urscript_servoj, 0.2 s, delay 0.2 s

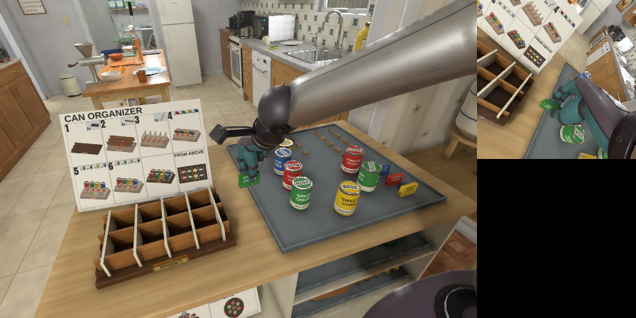R joints -18 11 20 110 -42 36 66, 465 236 166, -1 2 -100, 100 1 -1, 7, tips 15 35 124, 24 57 126, 7 57 125, -10 42 56, -22 42 51. Torso joints 672. Base. Camera 32 382 528, 79 -22 -57, -30 -95 -5
servoj([-0.3217, 0.1864, 0.3430, 1.9251, -0.7401, 0.6241, 1.1552])
rq_move(237)
set_thumb([0.015, 0.035, 0.124])
set_index([0.024, 0.057, 0.126])
set_middle([0.007, 0.057, 0.125])
set_ring([-0.010, 0.042, 0.056])
set_little([-0.022, 0.042, 0.051])
set_torso([0.672])
set_base([0.000, 0.000, 0.0000])

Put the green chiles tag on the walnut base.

servoj([-0.6225, 0.4155, 0.3878, 1.6420, -0.8806, 0.8724, 1.4420])
rq_move(255)
set_thumb([0.016, 0.045, 0.122])
set_index([0.023, 0.052, 0.124])
set_middle([0.006, 0.053, 0.123])
set_ring([-0.011, 0.041, 0.057])
set_little([-0.021, 0.041, 0.052])
